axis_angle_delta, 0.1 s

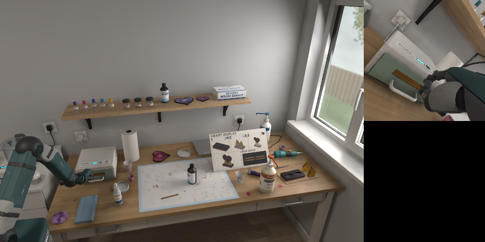R 235 578 99, 11 31 -94, 29 90 33, 0, tips 33 78 94, 29 110 121, 5 40 64. Base. Camera 656 -727 1121, 10 89 -45, 99 -12 -2

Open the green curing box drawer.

position: -0.1 0.3 -0.7; rotation: -0.62 0.77 0.14 0.1; thumb: 0.0 0.0 0.0; index: 0.0 0.0 0.0; middle: 0.0 0.0 0.0
base: 0.0 0.0 0.0
